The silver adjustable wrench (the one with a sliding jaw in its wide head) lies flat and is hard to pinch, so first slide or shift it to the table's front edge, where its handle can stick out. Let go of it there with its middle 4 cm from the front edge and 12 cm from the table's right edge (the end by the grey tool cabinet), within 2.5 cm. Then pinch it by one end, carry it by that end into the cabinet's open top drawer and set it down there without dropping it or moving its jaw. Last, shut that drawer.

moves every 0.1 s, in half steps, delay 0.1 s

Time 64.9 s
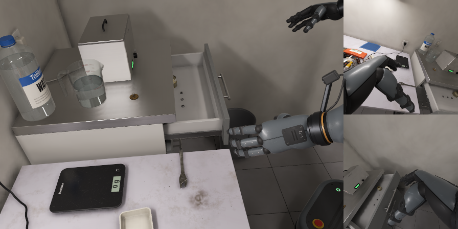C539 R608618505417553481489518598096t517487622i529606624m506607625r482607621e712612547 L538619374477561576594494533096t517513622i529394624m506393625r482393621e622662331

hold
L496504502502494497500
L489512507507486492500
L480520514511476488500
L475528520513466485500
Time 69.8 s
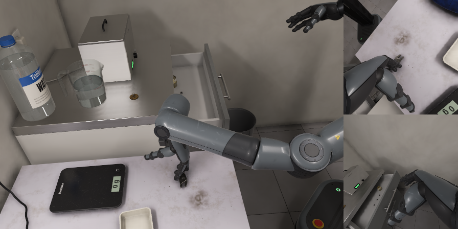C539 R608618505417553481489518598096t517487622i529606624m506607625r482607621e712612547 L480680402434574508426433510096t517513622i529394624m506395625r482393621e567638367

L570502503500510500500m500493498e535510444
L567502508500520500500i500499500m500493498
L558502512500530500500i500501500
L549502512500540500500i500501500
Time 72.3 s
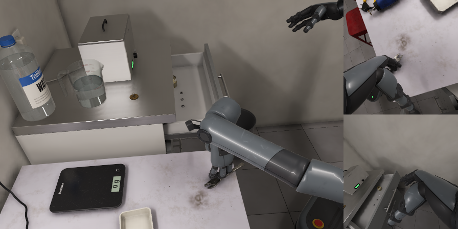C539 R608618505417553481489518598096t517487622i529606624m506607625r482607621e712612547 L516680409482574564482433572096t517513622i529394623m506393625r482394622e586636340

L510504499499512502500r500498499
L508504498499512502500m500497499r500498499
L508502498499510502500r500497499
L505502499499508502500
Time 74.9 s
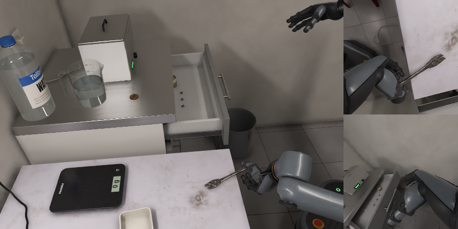C539 R608618505417553481489518598096t517487622i529606624m506607625r482607621e712612547 L543691401456531584486405528030t517478624i525432624m506431625r485431621e640666332

hold
L500500500
Lt499497500i500502500m500502500r500502500
Lt500495499m500502499
Lt500498500m500501500
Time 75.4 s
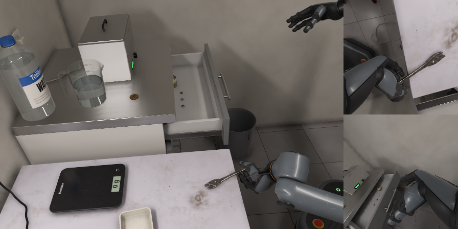C539 R608618505417553481489518598096t517487622i529606624m506607625r482607621e712612547 L542692403456529585487404526026t517475624i525432625m506432625r486432621e639667332

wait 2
L501498503t500496500i500505500m500505500r500505500
L500498504t500495500
L499494502t500496499i500502499m500502499
L500492500t501489497i500506498m500503499
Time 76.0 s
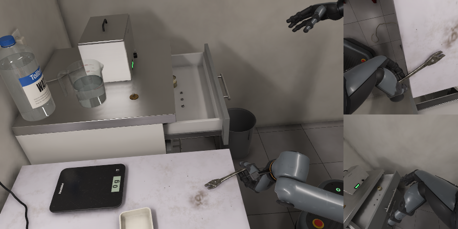C539 R608618505417553481489518598096t517487622i529606624m506607625r482607621e712612547 L542691403456529585487404526018t517470624i525436625m506436625r486436621e639667332

L500492500t500499500i500501500m500501500
L500494500t500495499i500504500m500503500r500505500
Lt501491497i500506498m500503499
Lt500503501i500499500m500499500r500499500
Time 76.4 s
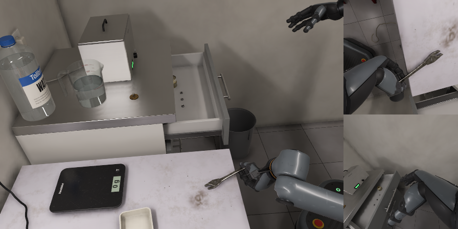C539 R608618505417553481489518598096t517487622i529606624m506607625r482607621e712612547 L542690403456529585487404526010t517465623i525439624m506438624r486439621e639667332

Lt499507502m500498501
Lt499509503i500496502
Lt500504501i500498501
Lt500501500
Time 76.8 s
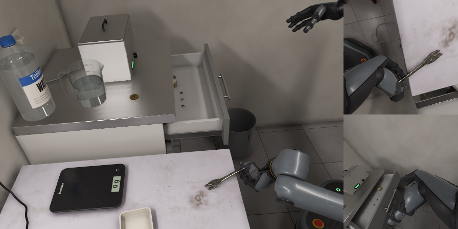C539 R608618505417553481489518598096t517487622i529606624m506607625r482607621e712612547 L542690403456529585487404526015t517468624i525437625m506438625r486438621e639667332

Lt500495500i500505500m500504500r500504500
Lt500493500i499507500m500506500r501506500
Li499507499m500506499r501506499
Lt500494499i499508499m500506499r501506499
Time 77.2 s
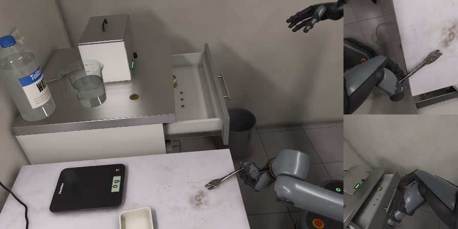C539 R608618505417553481489518598096t517487622i529606624m506607625r482607621e712612547 L542690403456529585487404526009t517466624i525440626m506441625r486441622e639667332

Lt500499499i500502499m500506499r500505500
Lt501494498i500504498m500501499r500505500
Lt502483494i499508496m500502498
L502492501t503474489i499513494m500505497
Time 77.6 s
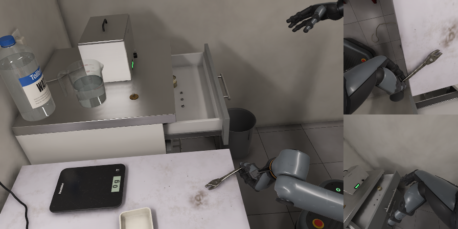C539 R608618505417553481489518598096t517487622i529606624m506607625r482607621e712612547 L542690403456529585487404526004t517464624i524444625m506445625r487448621e639667332

L504484500t503473488i499515494m500507497
L504476500i499516494
L503468499t504476489i499517493
L500460500500500500500
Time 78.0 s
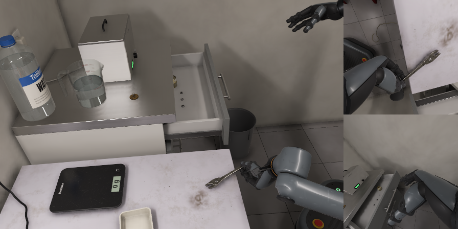C539 R608618505417553481489518598096t517487622i529606624m506607625r482607621e712612547 L543687403456529585487404526000t517460623i524443625m506444624r487450621e638666331

L500458500m500508496
L500472500
hold
L502498501
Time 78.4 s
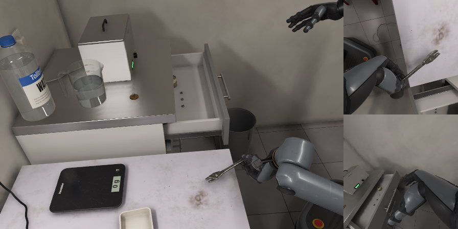C539 R608618505417553481489518598096t517487622i529606624m506607625r482607621e712612547 L543680403456530585486404526000t517460623i524443625m506444624r487450621e636664330

hold
L501498503
L497488512497498501500
L495476529493496500500e462496499
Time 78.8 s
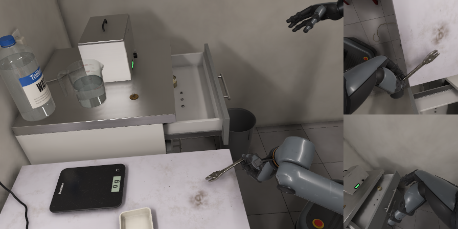C539 R608618505417553481489518598096t517487622i529606624m506607625r482607621e712612547 L543679404456529585486404526000t517460623i524443625m506445624r487450621e636664330

L492462546489494498500
L489450559486494496500
L486444573484492495500
L482444584484490495500
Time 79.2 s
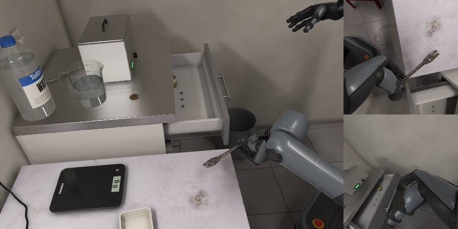C539 R608618505417553481489518598096t517487622i529606624m506607625r482607621e712612547 L541671414453537580483407534000t517460623i524443625m506445624r487450621e623661330

L477452593485488494500
L472462597487486490500
L471474599488484489500
L468484599489484487500
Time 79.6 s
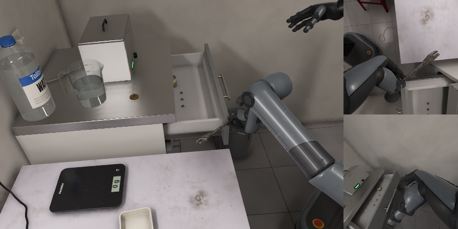C539 R608618505417553481489518598096t517487622i529606624m506607625r482607621e712612547 L536662434448548570474413541000t517460623i524443625m506445624r487450621e593648337

L468492592491486488500t503477490i499518492m500507497e409432582
L466494582494486490500e429462584
L468496583495486488500e438502600
L467498594495484485500
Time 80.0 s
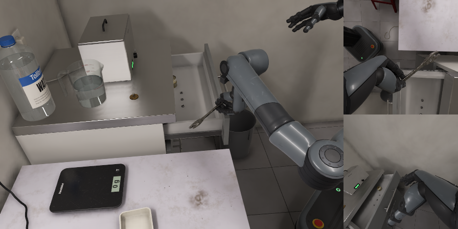C539 R608618505417553481489518598096t517487622i529606624m506607625r482607621e712612547 L528660452444557560462418543000t517460623i524443625m506445624r487450621e573633355

L465496605492484486500
L466496607491484488500
L467494606494482487500
L464498602494482487500
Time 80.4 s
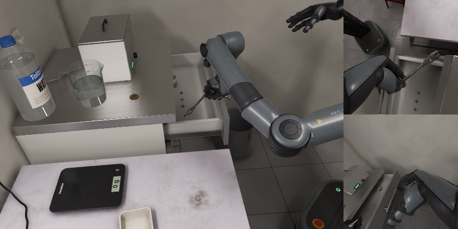C539 R608618506417553481490518598096t517487622i529606624m506607625r482607621e712612547 L520660473444567549447426541000t517461623i524443625m506445624r487450621e562636383

L464512595494484490500
L467538578495488493500
L470562556498494496500
L474578533498498499500
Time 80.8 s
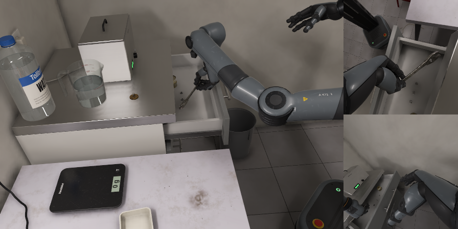C539 R608618506417553481490518598096t517487622i529606624m506607625r482607621e712612547 L513664489444573540438432538000t517461623i524443625m506445624r487450621e561633409

L473580515499500502500
L471576506498500503500
L470564504495502504500
L474552501494502503500
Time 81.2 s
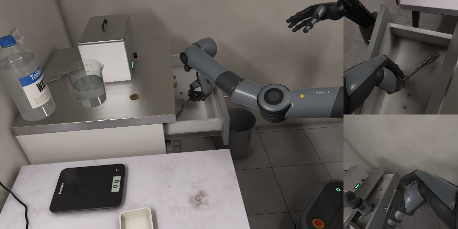C539 R608618505417553481489518598096t517487622i529606624m506607625r482607621e712612547 L506682494444574537437433539000t517461623i524443625m506445624r487450621e564636417

L481538501495500504500
L491532499
L498526499
L501524498
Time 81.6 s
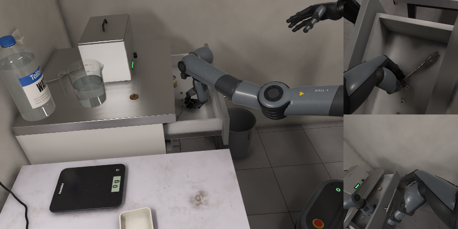C539 R608618505417553481489518598096t517487622i529606624m506607625r482607621e712612547 L502691494442574535439433541000t517461623i524443625m506445624r487450621e565637421

L501520498
hold
L500504500
hold
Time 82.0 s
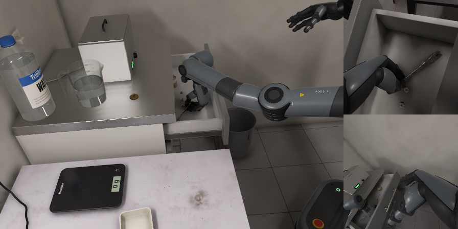C539 R608618505417553481489518598096t517487622i529606624m506607625r482607621e712612547 L503693493442574535439432541000t517461623i524444625m506445624r487450621e566639421

hold
L499500502t501486495i499510496m500503498
L499498502t500499500i500501500m500501500
L502498501499500497500t500501500i500499500m500499500r500499500
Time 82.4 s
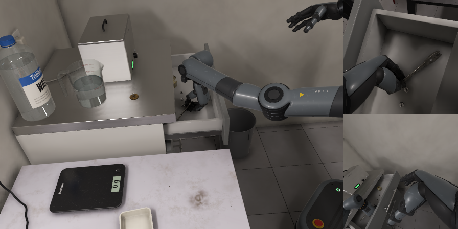C539 R608618505417553481489518598096t517487622i529606624m506607625r482607621e712612547 L502693493442574535439433541001t516462623i524444625m506444624r487450621e566639421

L503496499498500496500t500501500i500498500m500498500r500498500
L504496500498500496500t500501500i500498500m500498500r500497500
L504496500496500495500t500502500i500498500m500497500r500497500
L504496500497500494500t500509500i501492500m500493500r499490500
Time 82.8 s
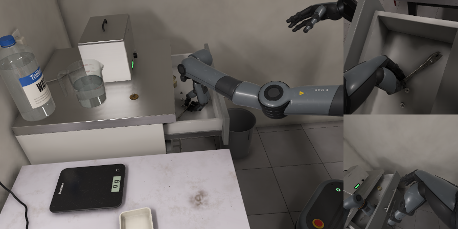C539 R608618505417553481489518598096t517487622i529606624m506607625r482607621e712612547 L503693493445576534437435542006t516464624i525441625m506442624r487447621e566638422

L504494500497500494500t500512499i501490499m500490500r499485500
L505494499495500493500t500509500i501493500r499488500
L505492499495500493500t500504500r499493500
L502478501
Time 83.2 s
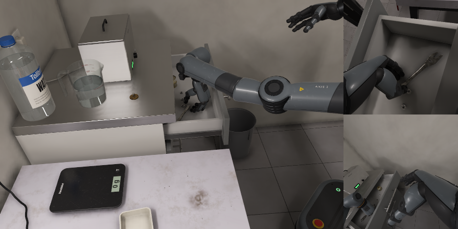C539 R608618505417553481489518598096t517487622i529606624m506607625r482607621e712612547 L504692493449580532433440544026t516475623i525432625m506432624r486433621e567636426

L500460500
L499438497
L504422498502498501500t500496500i500504500m500502500r500502500
L521416496504492505500t500495500i499506500m500505500r500504500e486492469
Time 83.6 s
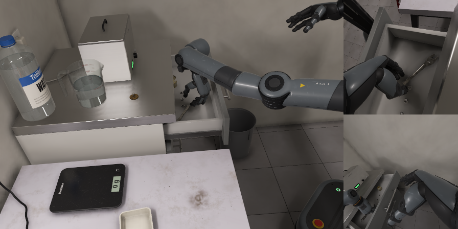C539 R608618505417553481489518598096t517487622i529606624m506607625r482607621e712612547 L505682493449580531433441544027t516475623i525432625m506432624r486432621e566632426

L538418490506484510500t500495500i499506500r500504500e482508451
L549438482506480513500t500496500i499506500m500505500r500504500
L555456481509478512500t500496500i499506500m500505500r500504500
L548470484507480511500t500496500i499506499m500505500r500504500
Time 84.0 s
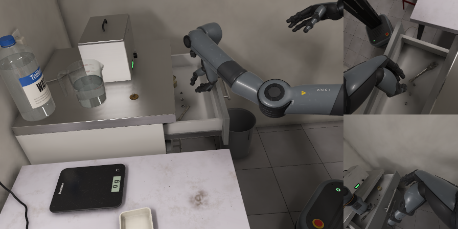C539 R608618505417553481489518598096t517487622i529606624m506607625r482607621e712612547 L513666491440575529433433534014t516469623i525440625m506438624r486437621e563632417

L536480490505484507500t500496500i499507499m500505500r500504500
L519490495502492504500t500496500i499506500m500505500r500504500
Lt500496500m500505500r500504500
Lt500496500m500505500r500504500
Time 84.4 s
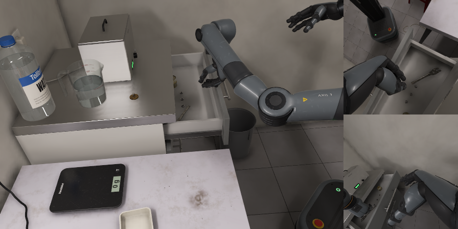C539 R608618505417553481489518598096t517487622i529606624m506607625r482607621e712612547 L519662489434570525434429525002t517464624i524447625m506444625r486442621e562634410

Lt500495500m500504500r500505500
L503500499t500495500r500505500
L520500498501496503500t501494498i500504498m500502499
L538500494501490505500t502485494i499509496m500505498
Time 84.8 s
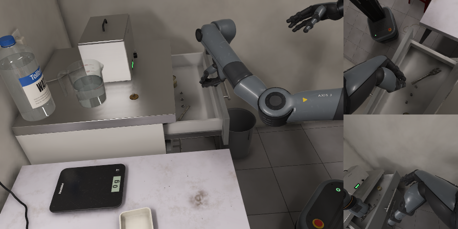C539 R608618505417553481489518598096t517487622i529606624m506607625r482607621e712612547 L519662489434570525434429525000t516460624i524448625m506448625r487448621e562634410

L559500490502486508500t501492497i500506498m500503499e496502475
L577500487503482511500t501498499i500502499m500501500e495496469
L592502484504478514500i500503499e494484471
L601508482504474514500i500502499e494476478
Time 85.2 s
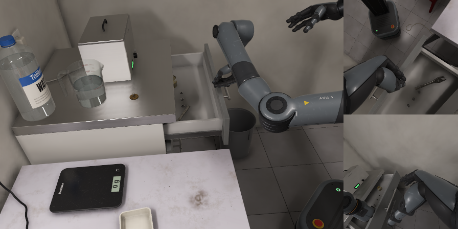C539 R608618505417553481489518598096t517487622i529606624m506607625r482607621e712612547 L533662486426565518438424516000t516459623i524448625m506449624r487449621e561635405

L592532481503476511500e498492487
L573562482502482508500
L539586485501490505500
L510596490
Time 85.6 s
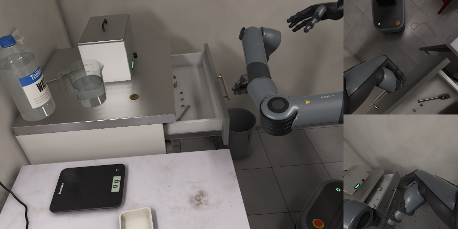C539 R608618505417553481489518598096t517487622i529606624m506607625r482607621e712612547 L549669482419558508442418506000t517459623i524448625m506449624r487449621e560634401

L495590493
L492576493
L484556495
L474536497
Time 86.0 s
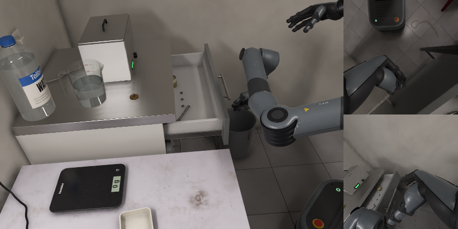C539 R608618505417553481489518598096t517487622i529606624m506607625r482607621e712612547 L550688480418557507443418505000t517459623i524448625m506449624r487449621e562641398

L469518498
L465508496
L463502497
L462500499
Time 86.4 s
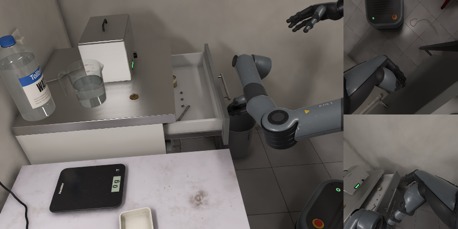C539 R608618505417553481489518598096t517487622i529606624m506607625r482607621e712612547 L542693479418557507443418505000t517459623i524448625m506449624r487449621e562642397

L457498498
L444500498t501491497i499508497m500504498
L426502497t502482492i499514494m500507496
L414502497t503478489i499516493m500508496
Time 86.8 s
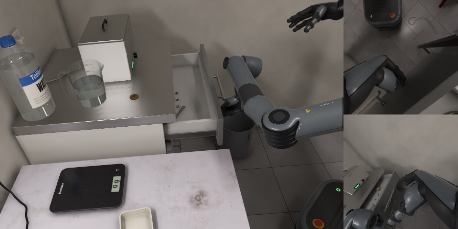C539 R608618505417553481489518598096t517487622i529606624m506607625r482607621e712612547 L533693479419557507443418505000t516456622i524447625m506449625r487449621e562642396

L405502496t503480490
L400502498t502488494i499511495m500505497
L396502496t501496498i499507498m500503499
L399502495t500504501i500502500m500501500
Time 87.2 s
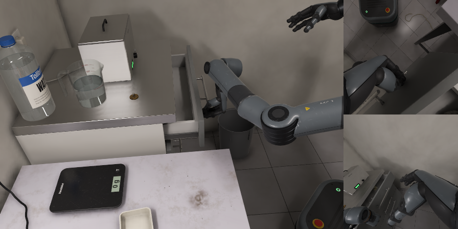C539 R608618505417553481489518598096t517487622i529606624m506607625r482607621e712612547 L515693479419558507443418505000t516454621i524447625m506449625r487449621e562640398

L408500495t500505501i500501500m500501500
L417500496m500500499
L432498498t501494497i499507497m500503498
L446498497t502485492i499512494m500505497
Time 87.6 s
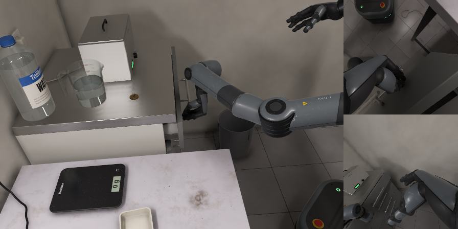C539 R608618505417553481489518598096t517487622i529606624m506607625r482607621e712612547 L496693478419558507442418505000t516457621i524447625m506449624r487449621e562639404

L455498497t503481490i499514493m500507497
L460500498t502489494i499509496m500504498
L460502498t501498499i500504499m500502499
L463502497t502490496i499509497m500505498
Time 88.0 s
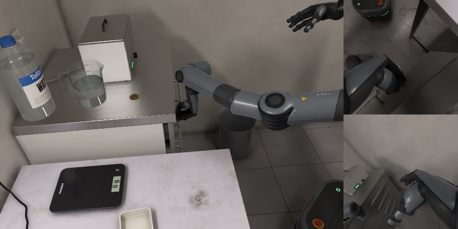C539 R608618505417553481489518598096t517487622i529606624m506607625r482607621e712612547 L488693478419558507443418505000t515454619i524448624m506449624r487449621e562637410

L478500499t504482492i499514494m500507497
L491498499i499515493
Lt503486495i499516494r500504500
Lt503491497i499513495m500506497
